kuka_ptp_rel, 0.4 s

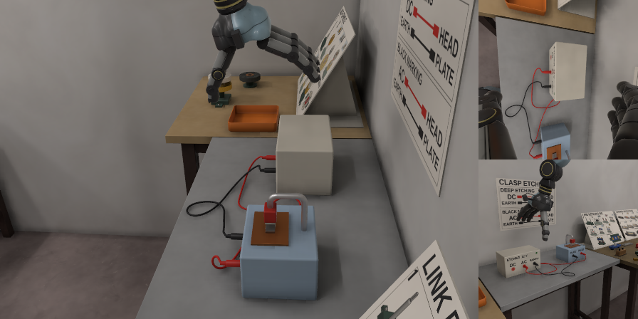R joints -31 29 -10 115 13 16 28, 691 260 235, 33 12 -94, 91 -31 28, 152, tips 0 -112 163, 30 109 166, 0 109 166, -30 109 165. Torso joints 581. Camera 502 -650 547, 13 88 -46, 99 -17 -5

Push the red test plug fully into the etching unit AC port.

PTP_REL {A1 0.48, A2 -0.85, A3 0.50, A4 0.72, A5 0.33, A6 -0.21, A7 -0.46}
